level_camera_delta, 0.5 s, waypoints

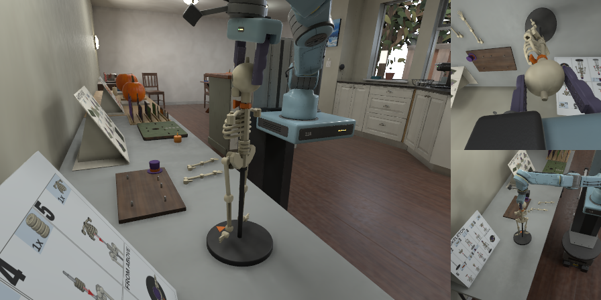R 27 8 488, -7 99 11, 47 13 -88, 51. Camera 363, 1 31 95, 100 -2 0

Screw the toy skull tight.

R507504502501532499491
